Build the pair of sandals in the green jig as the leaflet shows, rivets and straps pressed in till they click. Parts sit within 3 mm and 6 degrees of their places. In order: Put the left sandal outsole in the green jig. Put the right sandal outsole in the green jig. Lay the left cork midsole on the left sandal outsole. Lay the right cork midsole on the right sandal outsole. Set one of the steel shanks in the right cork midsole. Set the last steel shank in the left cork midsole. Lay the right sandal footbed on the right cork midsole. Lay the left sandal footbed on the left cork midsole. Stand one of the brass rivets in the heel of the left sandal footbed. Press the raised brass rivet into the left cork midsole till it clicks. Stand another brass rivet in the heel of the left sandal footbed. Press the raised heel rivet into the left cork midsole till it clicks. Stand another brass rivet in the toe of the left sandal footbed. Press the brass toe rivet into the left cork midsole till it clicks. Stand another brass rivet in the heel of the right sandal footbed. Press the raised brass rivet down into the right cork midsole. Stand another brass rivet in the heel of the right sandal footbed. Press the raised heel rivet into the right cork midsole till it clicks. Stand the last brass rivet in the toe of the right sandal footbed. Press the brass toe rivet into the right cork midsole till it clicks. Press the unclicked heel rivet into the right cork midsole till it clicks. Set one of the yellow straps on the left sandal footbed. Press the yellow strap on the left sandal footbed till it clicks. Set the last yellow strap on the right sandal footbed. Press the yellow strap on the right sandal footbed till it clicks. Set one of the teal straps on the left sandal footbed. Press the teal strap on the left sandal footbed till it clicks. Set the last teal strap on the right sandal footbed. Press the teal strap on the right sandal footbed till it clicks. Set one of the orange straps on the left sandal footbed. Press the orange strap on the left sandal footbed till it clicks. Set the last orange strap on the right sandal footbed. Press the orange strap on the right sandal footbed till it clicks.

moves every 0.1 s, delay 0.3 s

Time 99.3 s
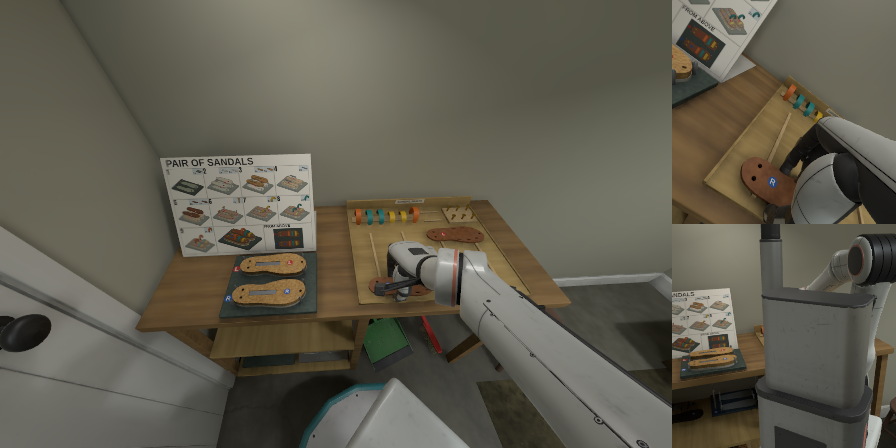C546 R542643328500600500495500600028t521531677i522600677m509561602r486557591l470556582e553538200 E543546

R498473499t502526494i503476494m500500496r500501496l500501497
R493469498m500500496r500501496l500501497
R477474497
R461483496m500500496r500501496l500501497
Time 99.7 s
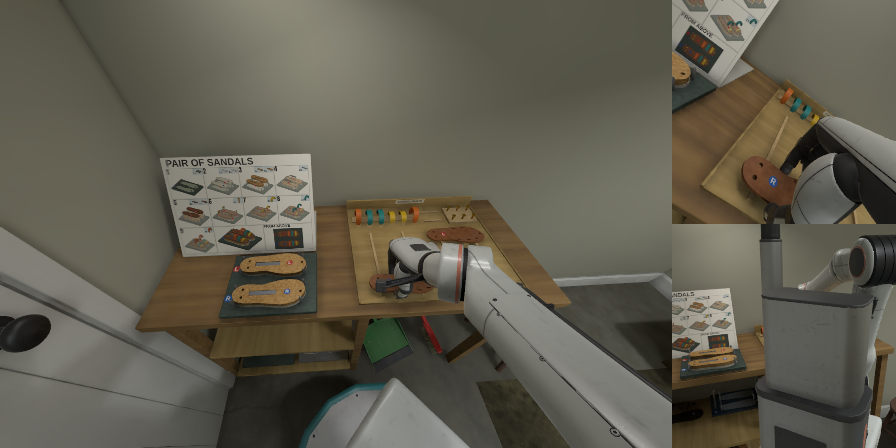C546 R542638328500600500495500600027t522532676i522600677m509561597r486558586l470558578e553538199 E543546

R451492495
R448497494m500501497r499501497l500501497
R447500494499499501500
R445501494m500502498r499502499
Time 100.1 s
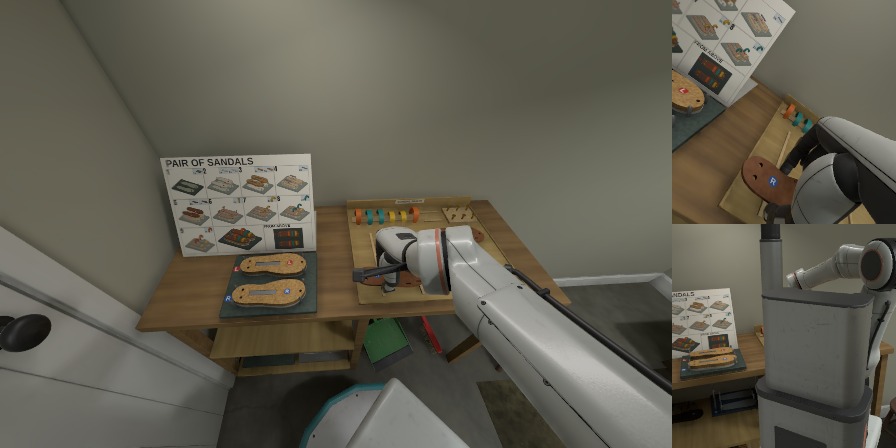C546 R530628327501600500495500600027t522532677i522600678m509561592r486559582l469559574e558540195 E543546

R446500494
R447500494500499501500
R447500494
R447500494499499502500
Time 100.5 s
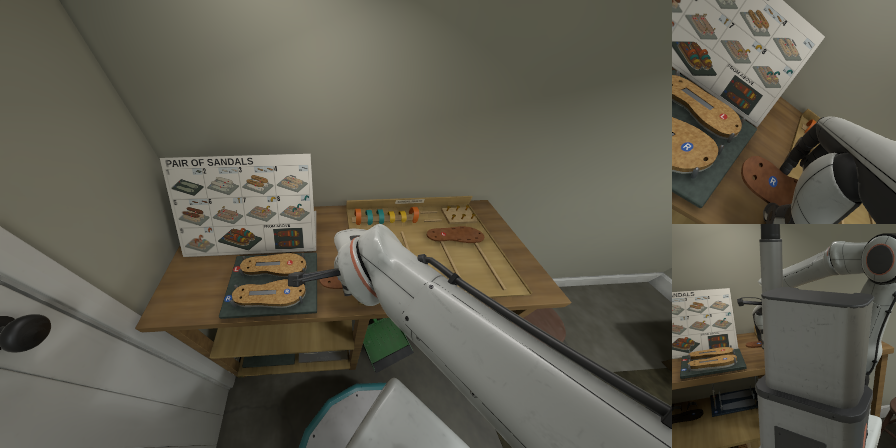C546 R507628324501600500495500600028t522532677i522600678m509563589r485560580l469560572e565537204 E543546

R446500494
R447500494
R450500494500499501500
R453501495
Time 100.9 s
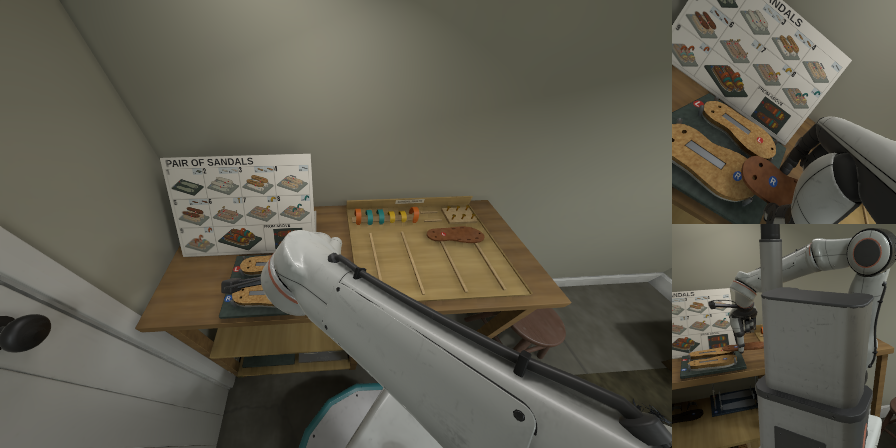C546 R483628321501600500494500600028t522532677i522600678m509564589r485560580l469560572e561535217 E543546

R459504495
R468506496
R480510498
R490512499
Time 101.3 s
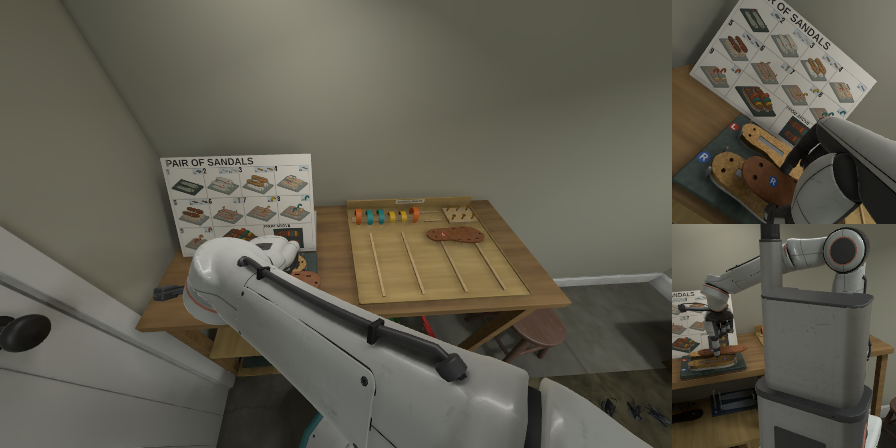C546 R461629319501600500493500600028t522532677i522600678m509564589r485560580l469560572e550534228 E543546

R497508500
R501502500
hold
R502499500500499501500
